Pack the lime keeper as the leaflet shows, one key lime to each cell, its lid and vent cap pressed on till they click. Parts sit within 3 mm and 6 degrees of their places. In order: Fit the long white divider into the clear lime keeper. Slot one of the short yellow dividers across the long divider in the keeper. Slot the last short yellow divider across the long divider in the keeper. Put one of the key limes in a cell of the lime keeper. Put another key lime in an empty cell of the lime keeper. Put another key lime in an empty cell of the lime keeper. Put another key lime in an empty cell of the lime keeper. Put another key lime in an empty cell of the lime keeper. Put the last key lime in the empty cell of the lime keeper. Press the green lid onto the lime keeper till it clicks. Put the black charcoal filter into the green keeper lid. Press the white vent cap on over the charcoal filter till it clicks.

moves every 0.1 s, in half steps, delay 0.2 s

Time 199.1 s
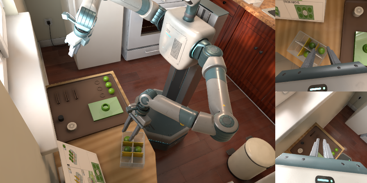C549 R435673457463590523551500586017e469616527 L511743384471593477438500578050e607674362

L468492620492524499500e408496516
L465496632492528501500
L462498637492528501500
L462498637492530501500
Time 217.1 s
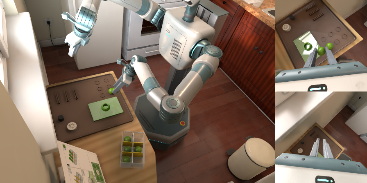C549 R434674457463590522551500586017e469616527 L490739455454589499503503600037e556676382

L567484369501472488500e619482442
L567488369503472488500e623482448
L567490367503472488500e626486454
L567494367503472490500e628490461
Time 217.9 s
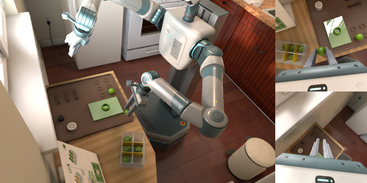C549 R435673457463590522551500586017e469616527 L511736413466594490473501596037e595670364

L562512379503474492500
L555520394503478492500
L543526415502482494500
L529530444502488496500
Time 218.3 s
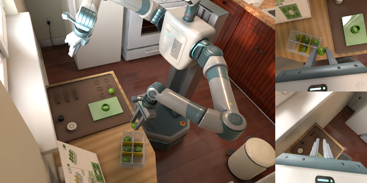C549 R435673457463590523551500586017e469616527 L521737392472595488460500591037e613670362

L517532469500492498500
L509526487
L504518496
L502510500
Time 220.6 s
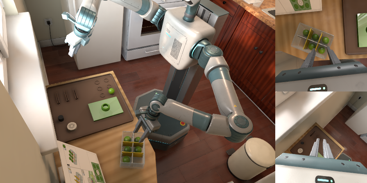C549 R435673457463590523551500586017e469616527 L525744382475596487453500588050e621673362

L469482578503506506500e452492500
L457486603505508510500
L449492624505510510503
L445496634507510513500
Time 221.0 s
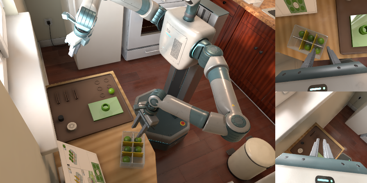C549 R435673457463590523551500586017e469616527 L522742390473596488455498589050e618672362

L442498640507510513500
L442500642507510513500e394520515
L442500644507512513500e388522523
L442498644509512513500e385522530
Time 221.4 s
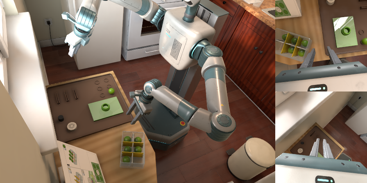C549 R435673457463590523551500586017e469616527 L513741411466594493460492591053e604674362

L442498644509512513500e385524534
L442500644509512513500e384528540
L442500642509510513500e384532548
L442498644509510513500e383534556
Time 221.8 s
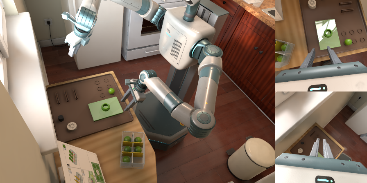C549 R435674457463590523552500586017e469616527 L504742433460592499466486593053e586677367

L444498638509510513500e391530559
L449500626509510513500e405528558
L457500603507508511500e423524552
L469498578505506506500
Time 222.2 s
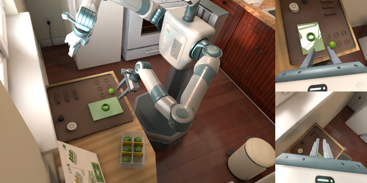C549 R435673457463590523551500586017e469616527 L496742453455589505472480594053e567682375

L482498551504504504500
hold
hold
hold
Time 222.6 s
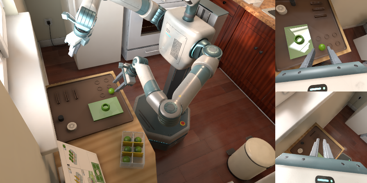C549 R434673457463590522551500586017e469616527 L489742467451587510476476594053e556685383

L502498502
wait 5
L502500500
hold
hold
L500504502
L496512502498500502500
L490522503498500504500
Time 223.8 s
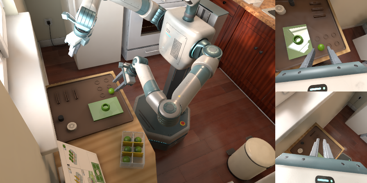C549 R434673457463590522551500586017e469616527 L489742468451586510477476594053e555685383

L486532505
L479540506498500504500
L475546508
L475544508
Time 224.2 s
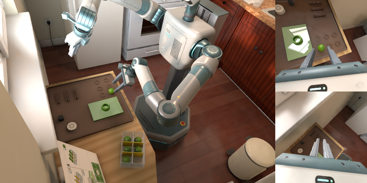C549 R434673457463590522551500586017e469616527 L488745468450586510477476594053e555688384

L477540506
L484530505e495516508
L490520503
hold
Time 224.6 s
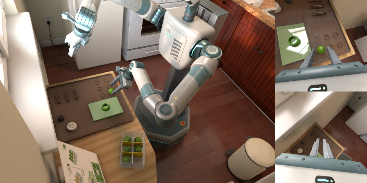C549 R434673457463590522551500586017e469616527 L484752469449586509477477595053e554694386

L498504502
hold
L500500502500500500482
hold
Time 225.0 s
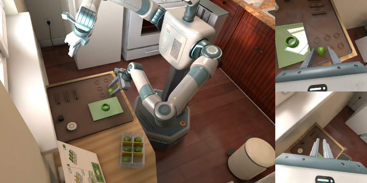C549 R434673457463590522551500586017e469616527 L483755469449585509477477595053e553695387

hold
L502498500
hold
hold
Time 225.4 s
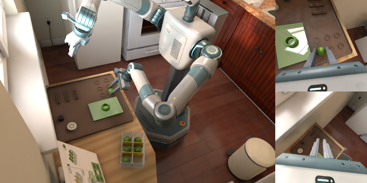C549 R434673457463590522551500586017e469616527 L482755469449586509477477595038e553695387

L502488500500500500497
L502478496
L507464483498498500500
L515456463498496498500
L525450436496494498500
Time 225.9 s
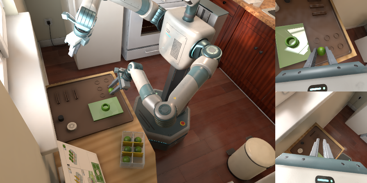C549 R434673457463590522551500586017e469616527 L482754469449585509477476595038e553694387

L536448411496492496500e563448447
L543454391494490496500e579448440
L548460378495488494500e594450438
L551468372493488493500e599456442
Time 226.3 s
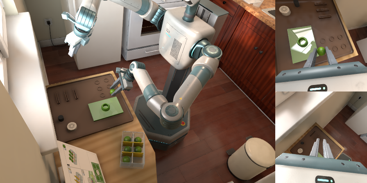C549 R434673457463590522551500586017e469616527 L486746458450586506474479594038e559688381

L551470370493486493500e605460445
L551472370493488493500e608464451
L551476368495486494500e610464457
L551478368495486492500
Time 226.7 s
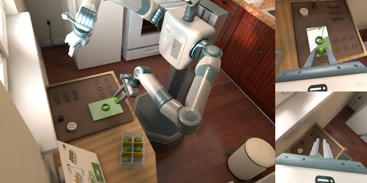C549 R435673457463590522551500586017e469616527 L494741438453588499467483593038e574680372

L551482366495486492500
L549482368495488492500
L551484368493488493500e602482480
L551488368493488493500e596480486
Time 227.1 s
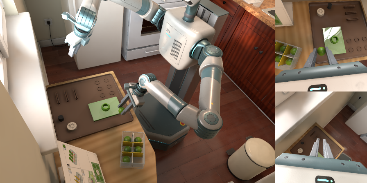C549 R435673457463590523551500586017e469616527 L502738416457590494460487591038e592675365

L551490368493486493500
L551494366495486492500
L551494366495486492500
L551496366495486492500
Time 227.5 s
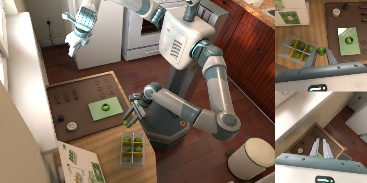C549 R435673457463590523551500586017e469616527 L510737395461591488453491588038e609672362

L551500368495486492500e566492500
L551504370495488492500
L549508376495488494500
L541516393495490494500
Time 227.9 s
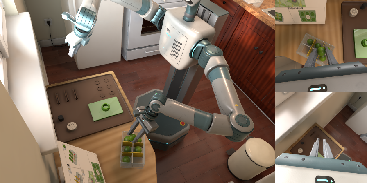C549 R435673457463590523551500586017e469616527 L518737373466593483447495584038e621671362

L533524414494492496500
L523528444496494496500
L513528469
L505524486
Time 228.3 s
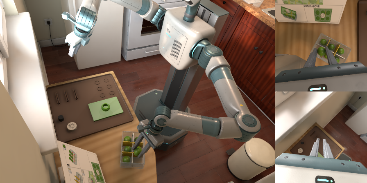C549 R435673457463590523551500586017e469616527 L524740356470593480442499582038e628671362

L502518496
hold
hold
hold
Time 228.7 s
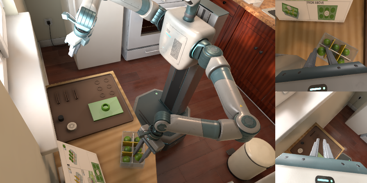C549 R435673457463590523551500586017e469616527 L525744353471593479441500581038e629673362

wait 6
L500496504
hold
hold
L500496504500500500512
hold
hold
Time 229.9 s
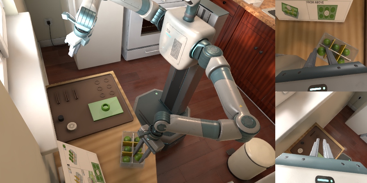C549 R435673457463590523551500586017e469616527 L525744353471593479441500581038e629673362

hold
L500494504
L497488510
L490480523500504502503
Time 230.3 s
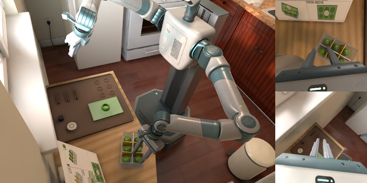C549 R435673457463590523551500586017e469616527 L525744353471593479441500581050e629673362

L481474541498508502500
L466472565498514502504e464490497
L452472588498518502500e450490496
L443476608500522502504e436492497
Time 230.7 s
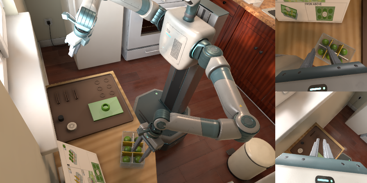C549 R435673457463590523551500586017e469616527 L524742355470593479442500581053e628673362

L438484617500524502500e420496499
L435490623500526502504e416500501
L435496625500528502500e407500504
L433500625500528502504
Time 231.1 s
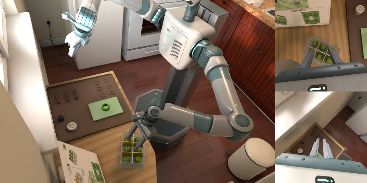C549 R435673457463590523551500586017e469616527 L515738371467593482452500588061e620671362

L433502625500526502500
L433506625500526502503
L435510625500526502500
L435514625500526502500e396516523
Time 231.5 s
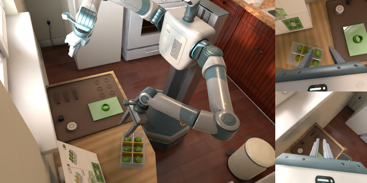C549 R435674457463590523551500586017e469616527 L505738390464592487465500594069e605671362

L435518623500526502500e393514529
L433522623500526504500e395518533
L435526623500526504500e394522539
L438528617500526504500e400524542
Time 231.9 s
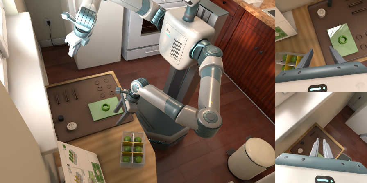C549 R435673457463590523551500586017e469616527 L494740410462592492479500598072e588673366

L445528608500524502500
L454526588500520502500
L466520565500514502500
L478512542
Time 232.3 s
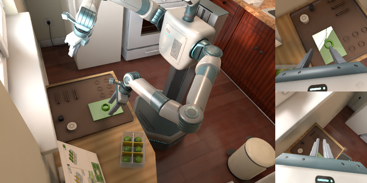C549 R434674457463590523551500586017e469616527 L484745428460591497493500600072e572676372

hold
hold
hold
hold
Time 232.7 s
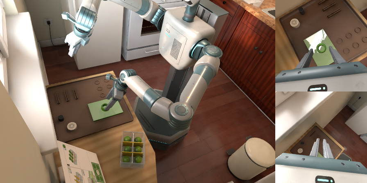C549 R434673457463590523551500586017e469616527 L479748437459591499499500600072e565679376

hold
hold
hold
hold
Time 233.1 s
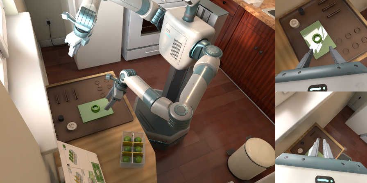C549 R435673457463590523551500586017e469616527 L479748437459591499499500600072e565679376

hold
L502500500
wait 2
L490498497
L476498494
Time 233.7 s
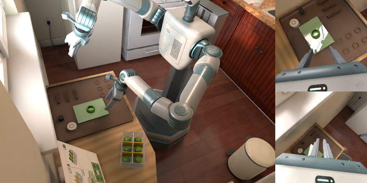C549 R434673457463590523551500586017e469616527 L479748437459591499499500600072e565679376

L451500488
L427502484500502502500
L409506480e455502528
L404510478
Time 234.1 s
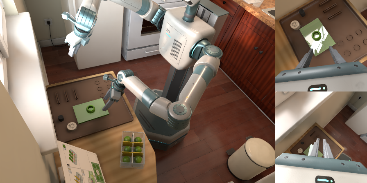C549 R435673457463590523551500586017e469616527 L475748435459591499499500600072e564679377

L413516481500500502500
L431524486500498502496
L453530492
L470530497
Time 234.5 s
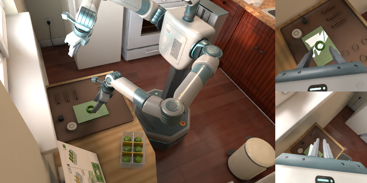C549 R434673457463590523551500586017e469616527 L460751432459591500500500600072e557680381

L484526499500500502500
L492518501
L496510502
hold
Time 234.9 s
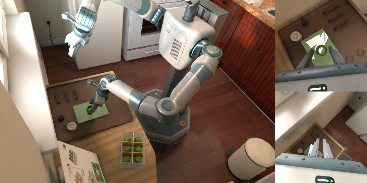C549 R434673457463590522551500586017e469616527 L455756431458591500499500600068e553683384

hold
L500498502500500500460
L502498502500500500460
L502498502500500500460
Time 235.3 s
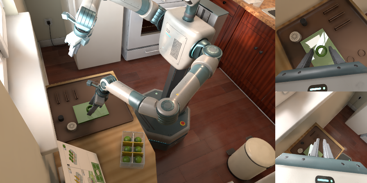C549 R434673457463590522551500586017e469616527 L454757431458591500499500600067e553684385

L502498502500500500490
L502498500500500500490
L502498500500500500490
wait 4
L502488500
L504478498500498500500
L515462489500492500500
L528450476500486500500
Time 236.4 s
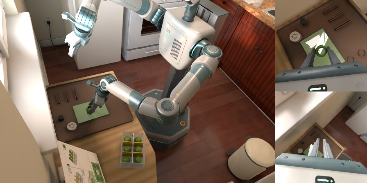C549 R434673457463590522551500586017e469616527 L454757431458591500499500600051e553684385

L548442454498476498500
L568440435498468498500e549460462
L583444421498460498500e564462455
L592450411498456498500e572466454
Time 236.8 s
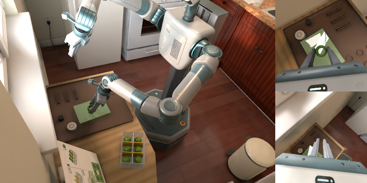C549 R434673457463590522551500586017e469616527 L458750427458591497493500600051e556681382

L596460406500454496500e576474456
L596464404500452496500e576476460
L598470404500452496500
L598472406498452496500
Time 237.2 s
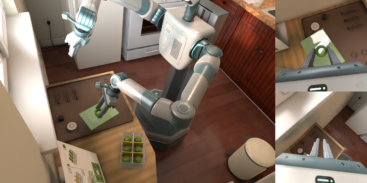C549 R435673457463590523551500586017e469616527 L471742414461591487471501596051e567675374

L598476406498452496500
L598480406500452496500
L598486406500452496500e578488474
L598488406500450496500
